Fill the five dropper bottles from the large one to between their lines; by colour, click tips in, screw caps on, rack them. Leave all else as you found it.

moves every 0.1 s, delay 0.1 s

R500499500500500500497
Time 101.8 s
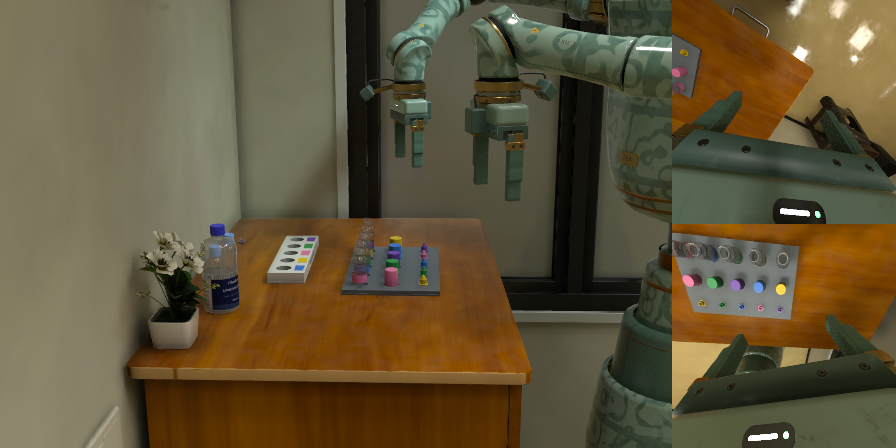C514 R536578685499600500479500598110e576490735 L558568557501600500520500402110e618522518

R501495498500505500500 L499500499499504502500
R501488494500512500493e501503502 L497499498498510504495
R502475488500525500500 L493499497495520508500
R502461483500541500491 L487499495491532513495
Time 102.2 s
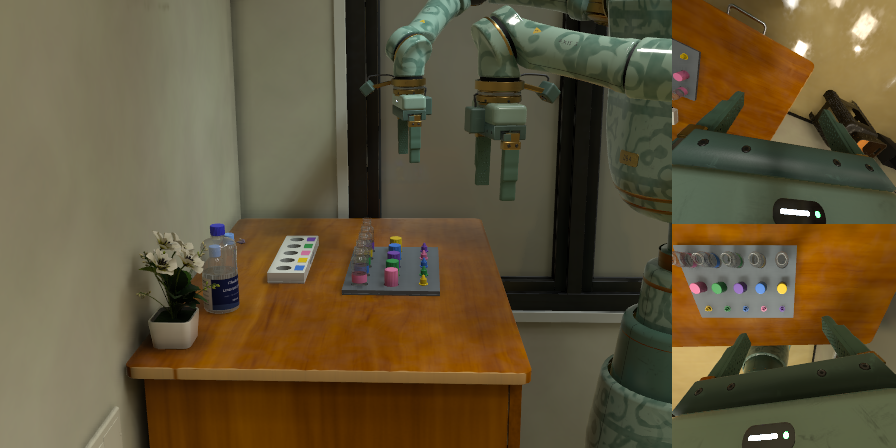C514 R536575684500600500492500600100e577490735 L557568557496600498510498401105e618523518

R502451478500551500500 L483499493486540515500
R504447475500556500492 L482498492482543516495
R504451474500558500500 L481498492478544515500
R504459474500559499492 L481497492474544514496
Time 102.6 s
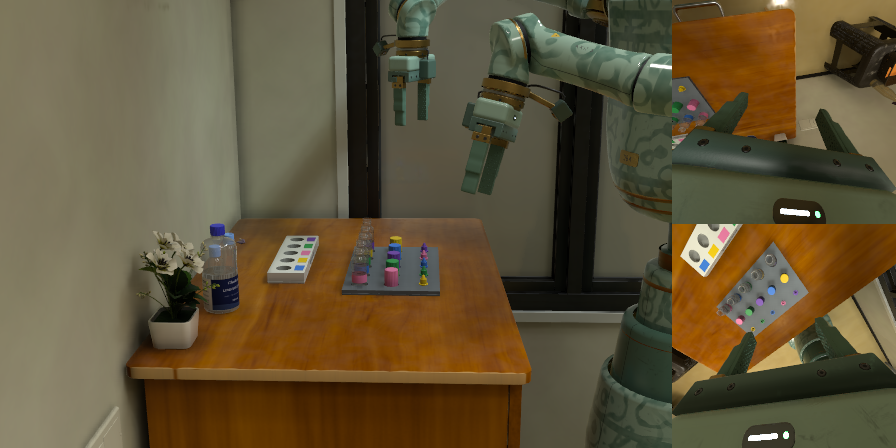C514 R537551673499600500572501570083e576481732 L548568553466593485449468420095e623530517

R503472475500559499500 L481497493471542513500
R503486475500558500491 L481496493468540511495
R503495475500558500500 L481496493464538510500
R503498475500559500492 L482496493461535509500
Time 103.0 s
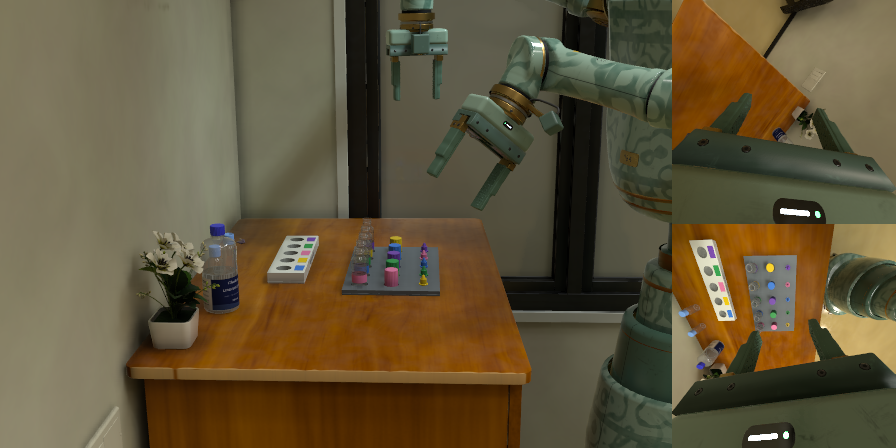C514 R538543662500600500599500490066e573479724 L540566550439575475427434484086e627533516

R504500474500559500500e492501481 L483495493459532507500
R504500474500559500491 L483494493457529506500
R504500475500559500500 L483496494455525506500
R504500475500558500497 L483498494453522505497
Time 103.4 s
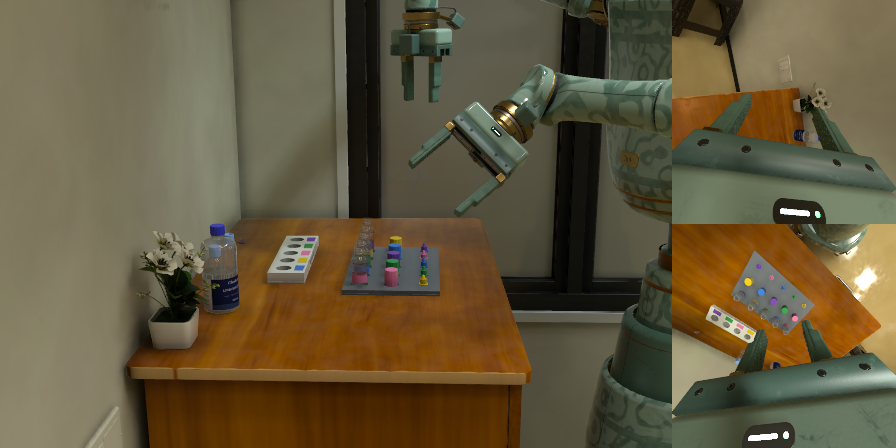C514 R540543652500600500564500423049e570479718 L533565548421552467439438549086e628531514

R503500475501558500500 L484505495453518504497e492498504
R503500475501559500500 L486516495454514503500e489502509
R503500475500559501500 L489521496462509503500e490507512
R504500475500558501500 L493518498475505502500
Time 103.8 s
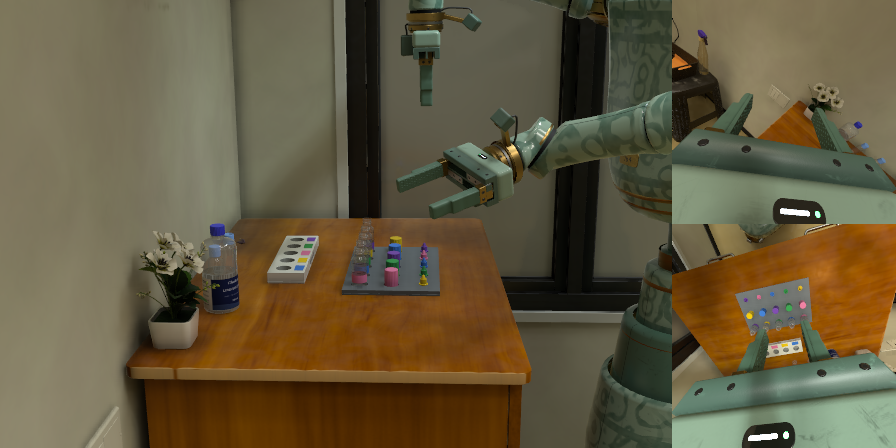C514 R541544639500600500471500404046e566483707 L526570545409520463461490591083e623532518

R504499475500559500500 L498511499487502501500
R504499475500559500500 L500504499495501501500
R504499475500557500500
R504500477500554500500
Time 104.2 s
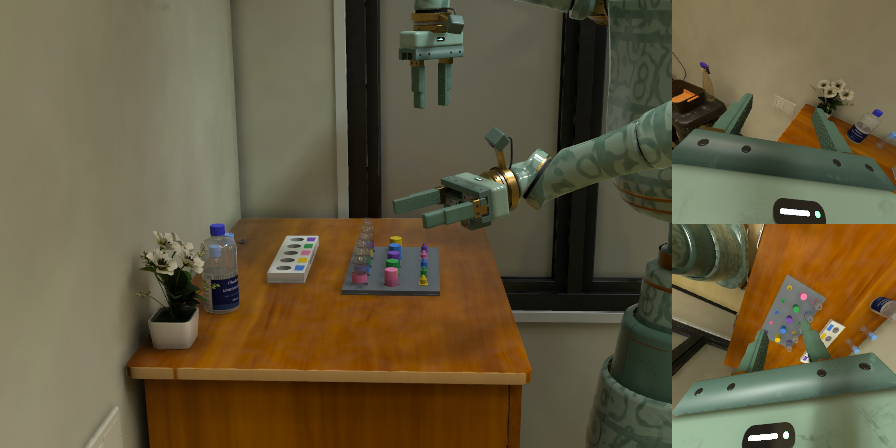C514 R542543628500600500408500460046e565486697 L525573545408514463463500593083e623534520

R503500482501544500500
R502500488500530500500
R501499493500516501500
R501499498500506501500
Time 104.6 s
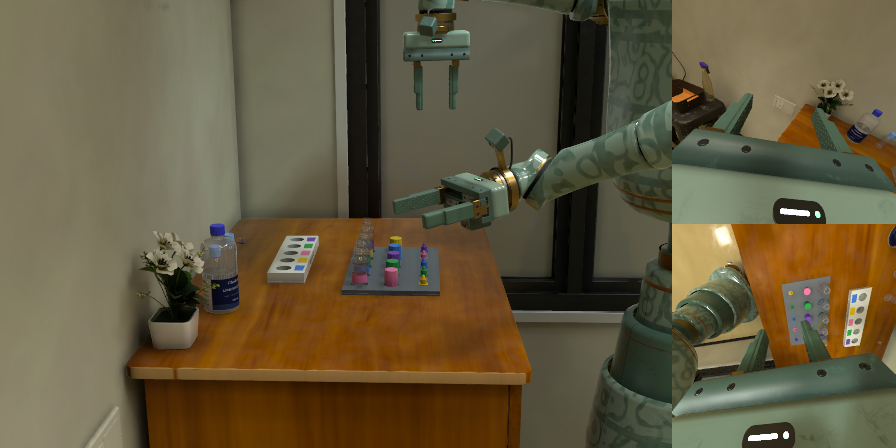C514 R543544623500600500400500508046e564488691 L525573545408514463463500593083e623534520

R501500500500501500500
hold
hold
B501500498
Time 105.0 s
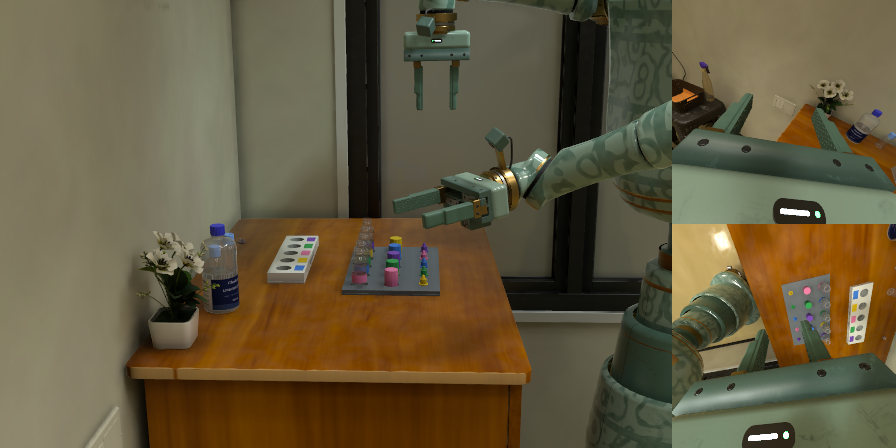C514 R543544622500600500400500509046e564488691 L525573545408514463463500593083e623534520

B504502492
B508504483
B512505475
B515506468
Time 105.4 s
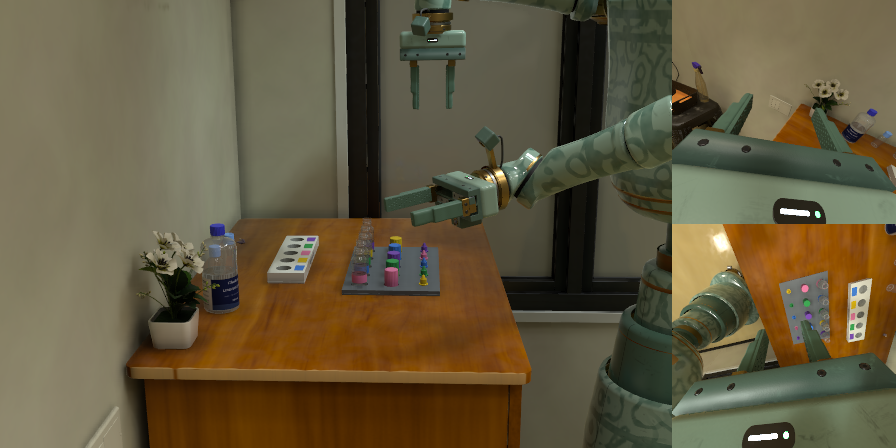C514 R540544626500600500401500513046e564488694 L518573550406514468467500595083e614534520

B518507462
B521508457
B523509453
B524510450
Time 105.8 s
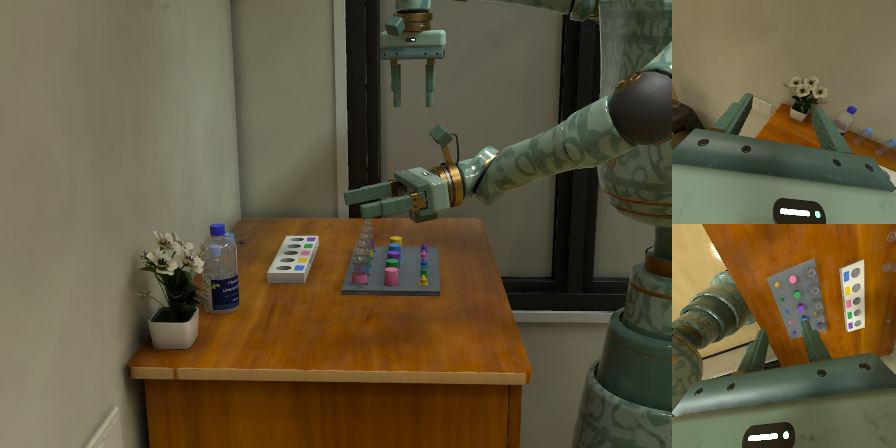C514 R531544637500600500403500525046e564488702 L501573564403514480479500598083e592534523

R500499500 B524510448
B524509449
B524509451
B523509453
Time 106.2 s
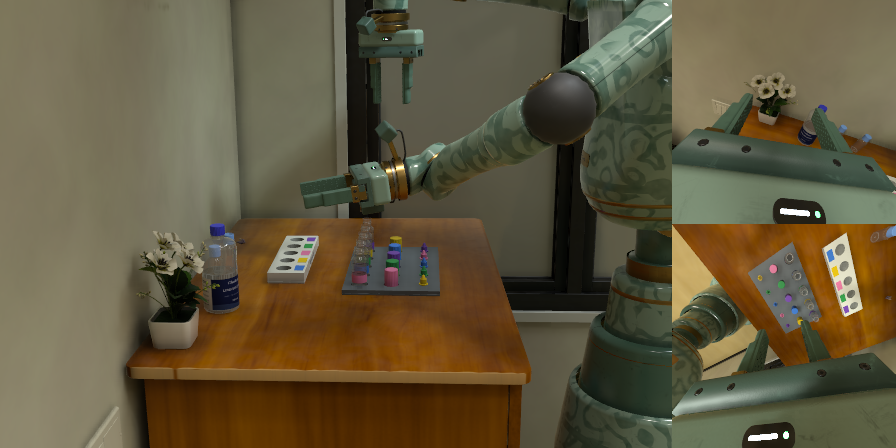C514 R524543652500600500408500540046e566488711 L482573585401514495495500600083e566534530

B520508457
B518507463
B515506470
B511505476
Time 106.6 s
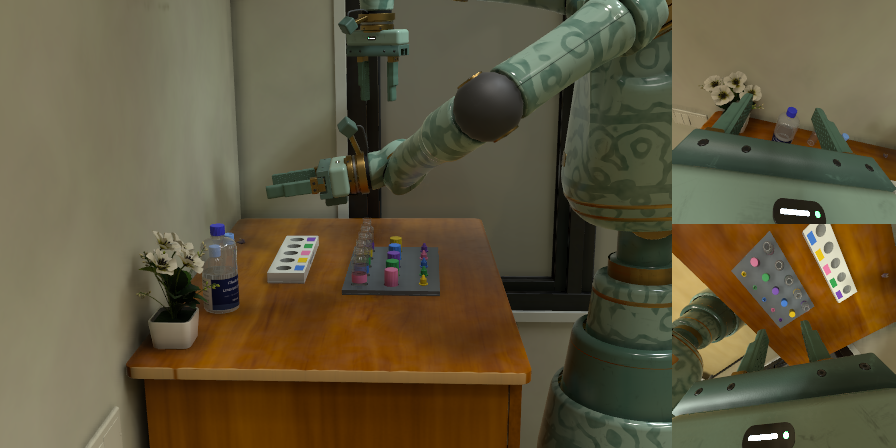C514 R519543664500600500414500550046e568488717 L470573602401514506506500600083e547534537

B507503484
hold
hold
hold
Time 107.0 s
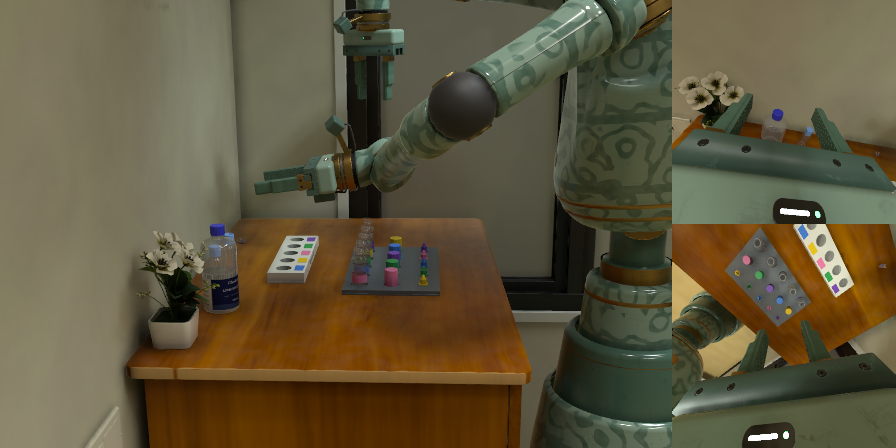C514 R518544667500600500415500553046e568488719 L467573606401514509509500600083e543534540

hold
hold
hold
hold
R501501500 L501501500e502506499
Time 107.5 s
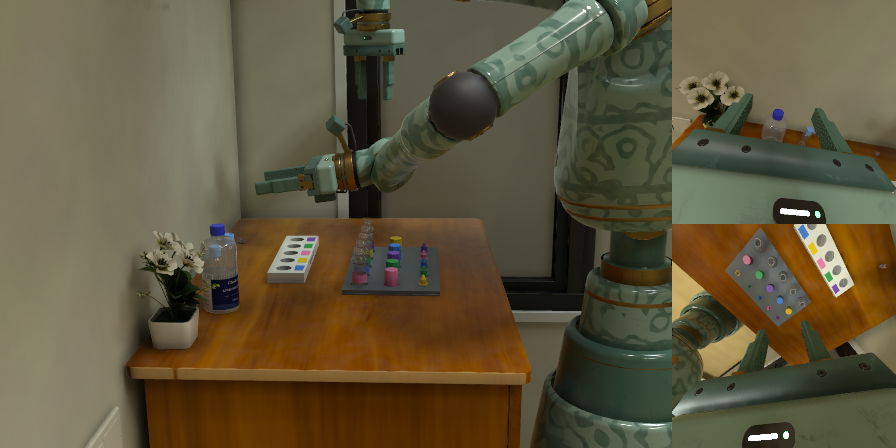C514 R518544667500600500415500553046e568488719 L467573606401514509509500600083e543534539

R500508500e498508501 L500508500e509523497
R499517500e497517502 L500518500e514540495
R500523500e495523503 L500524499e515547496
R500525500e495525504 L501526500500500500500e515548498
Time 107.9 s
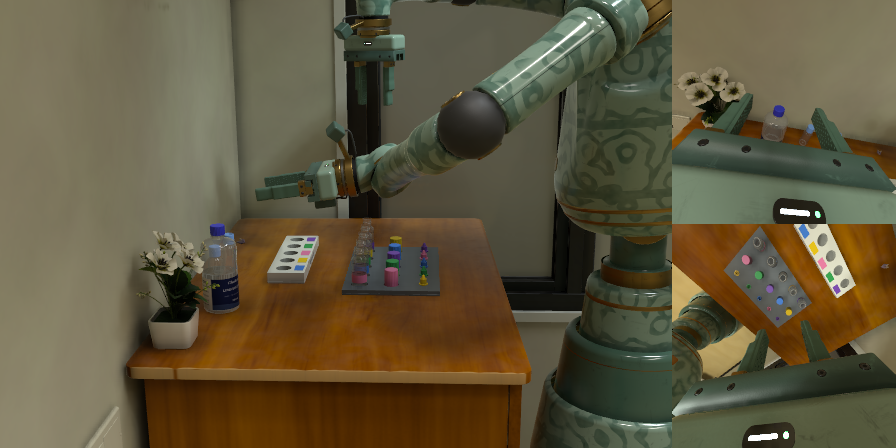C514 R518549667500600500415500553046e567494720 L467579606401514509509500600083e548548538

R500523500e495524504 L501523500e515545499
R501519500e495522504 L501518500e513541499
R502510500e496516504 L501510499e512535499
L501502499500500501500e511522500
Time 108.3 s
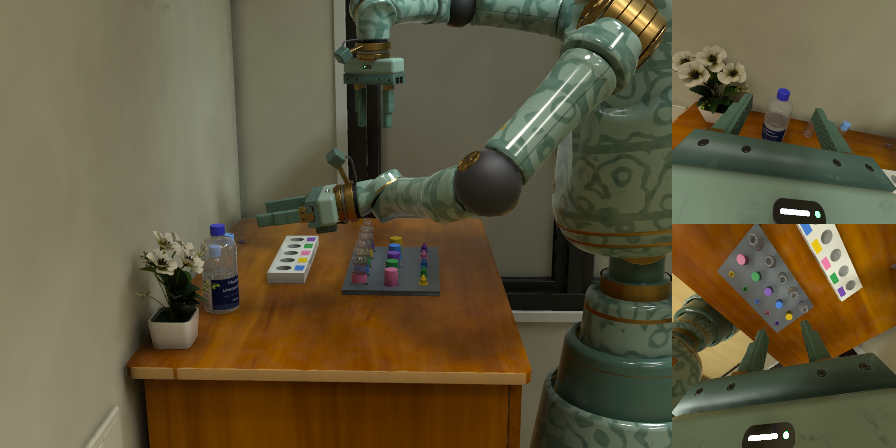C514 R518559667500600500415500553046e565504722 L467588606401515509509500600083e554566538

Le506508501
L501498500
hold
hold
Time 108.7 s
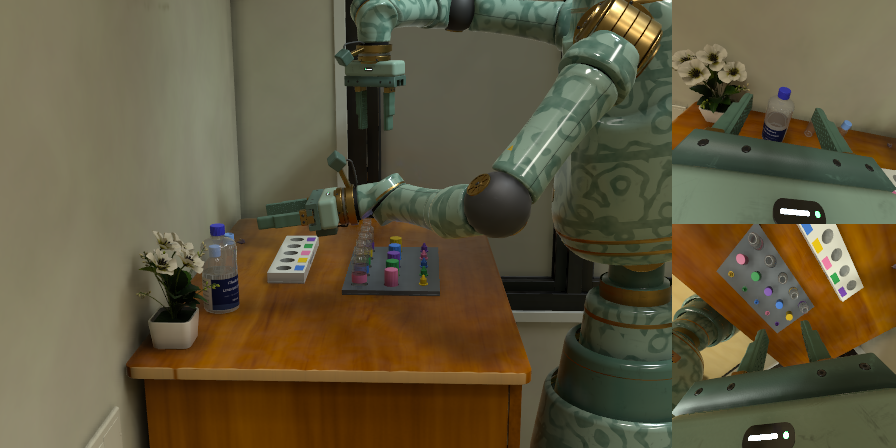C514 R518558667500600500415500553046e565504722 L468588606401514509509500600083e555568538

R500500499500498500500 L500507500
R500499499500496500500 L500515500
L501527499
R500500500500499500500 L500536498
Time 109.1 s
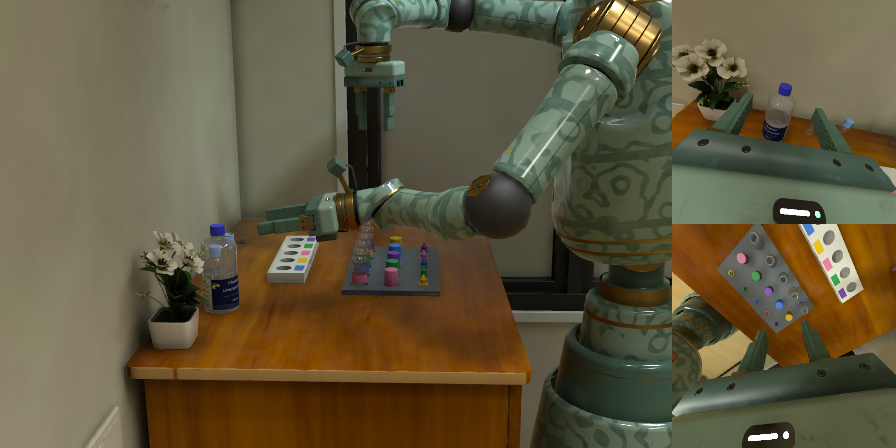C514 R518558667500600500413500550046e565503721 L467592606401514509509500600083e556570540

L501531499
L501521499
L501510499500499500500
hold
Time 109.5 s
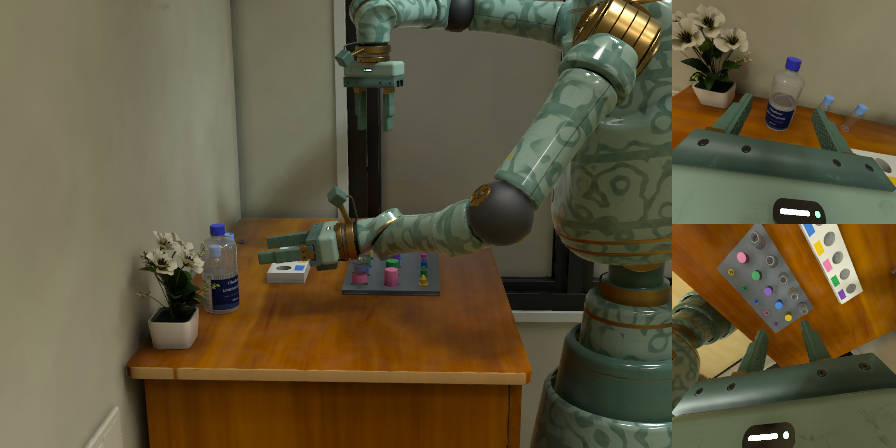C514 R518559667500600500413500549046e565504721 L467604605401514509509500600083e558573543

hold
L500499500
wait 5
L501499500
hold
hold
hold
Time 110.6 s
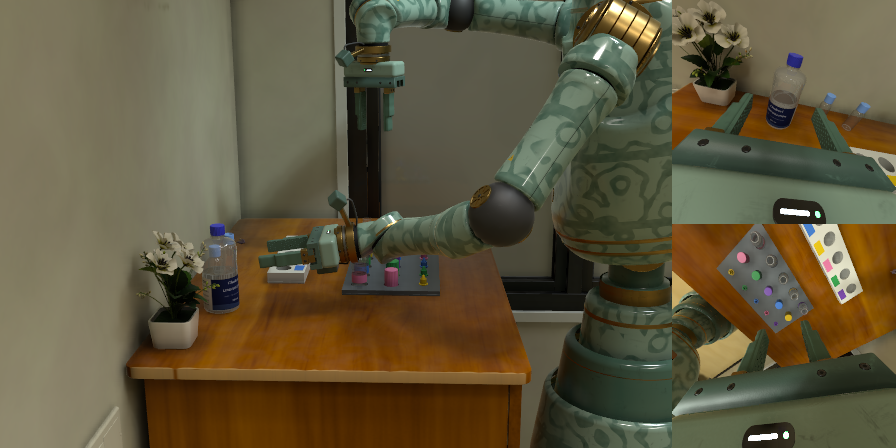C514 R518559667500600500413500549046e565504721 L467604606401514508508500600083e558573543

L493501502
L484503504
L475505506
L470506506
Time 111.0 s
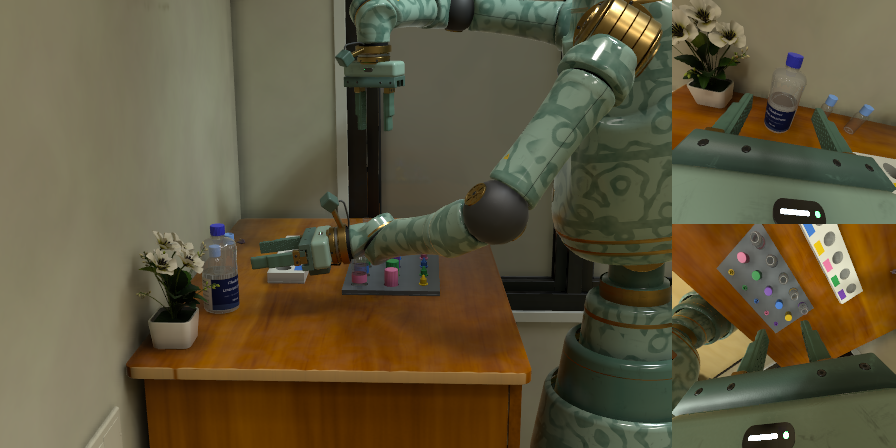C514 R518559667500600500413500549046e565504721 L461606607401513508508500600083e554572548

L468505505
L470504503
L475503502500500499500
L481502502
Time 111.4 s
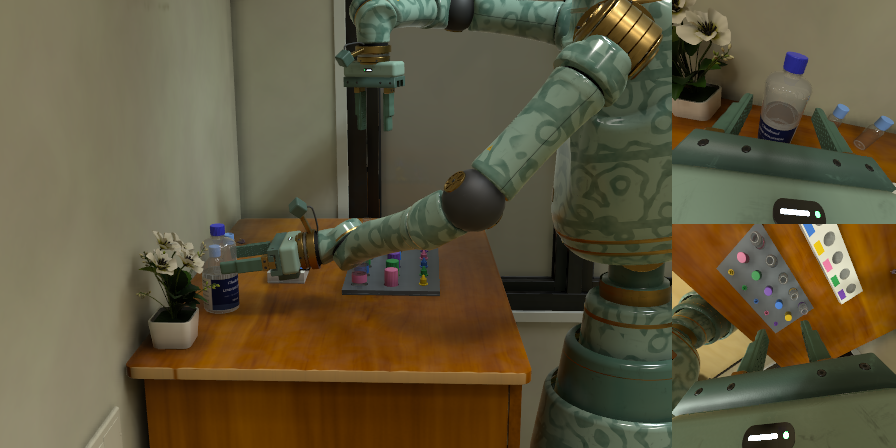C514 R518559667500600500413500549046e565504721 L448608609401514508508500600083e548570558

L487501501
L493500501
L497499500
hold
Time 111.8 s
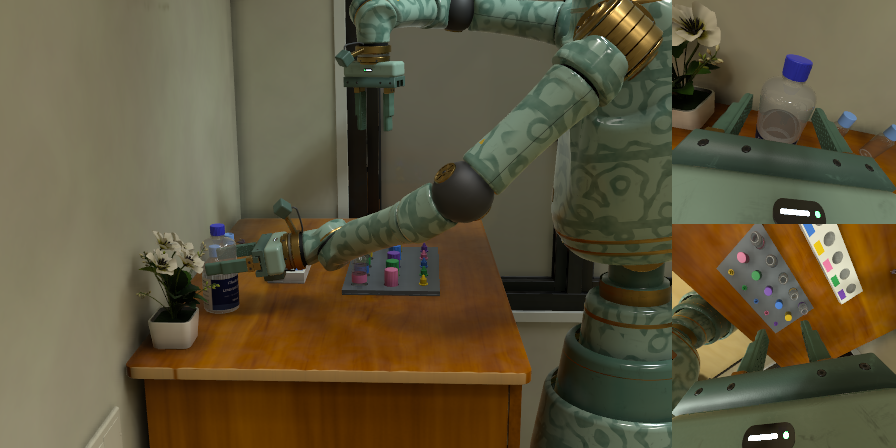C514 R518559667500600500413500549046e565504721 L444608609401514508508500600083e546568561

L500500500
L501500500500500500472
hold
hold
hold
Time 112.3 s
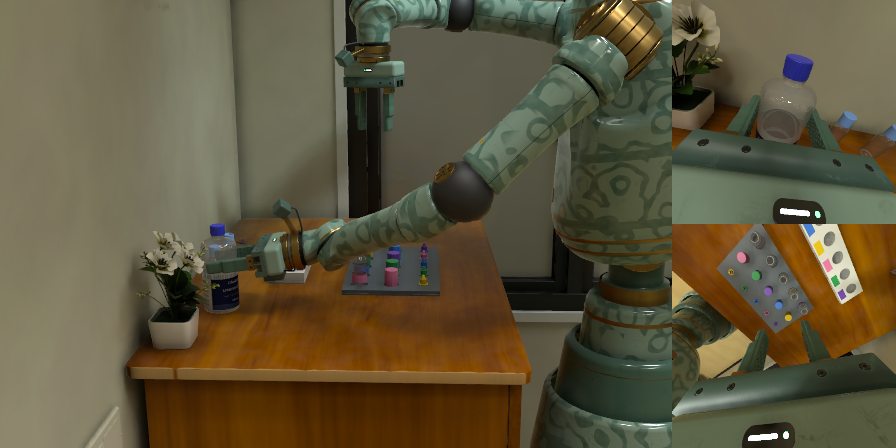C514 R518559667500600500413500549046e565504721 L444609609401514508508500600060e546568561

hold
L500500500500500500493
L500500500500500500504
hold
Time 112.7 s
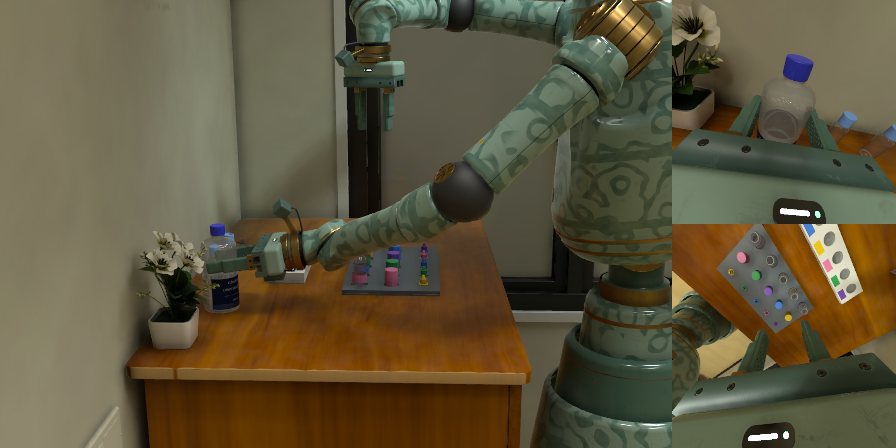C514 R518559667500600500413500549046e565504721 L444609609401514508508500600059e546568561

hold
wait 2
L500497500
L501494500
L505488500
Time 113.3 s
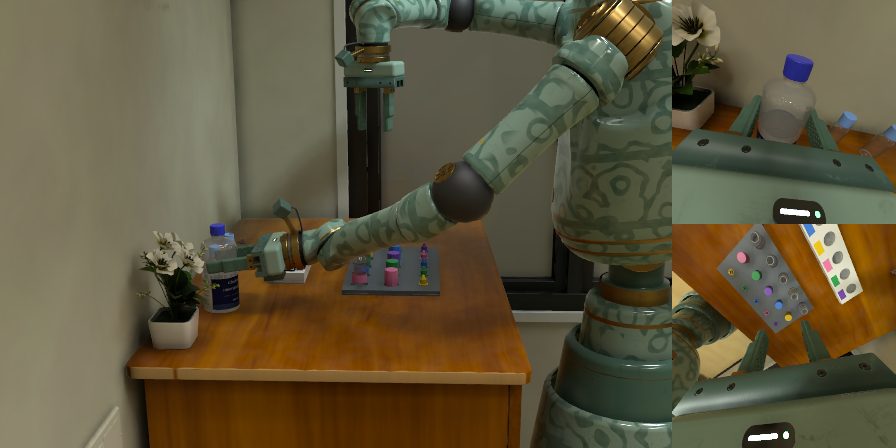C514 R518559667500600500413500549046e565504721 L444608609401514508508500600059e546568561

L510483499
L516477498
L521473499e505497473
L528471498
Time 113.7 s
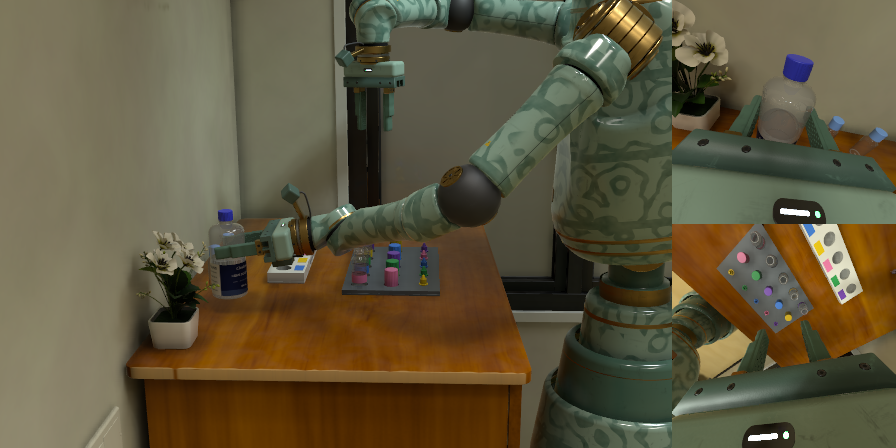C514 R518559667500600500413500549046e565504721 L451599609401515508508500600059e548568551

L532469498
L534470501500501501500
L534472504500503501500
L534477511500506501500
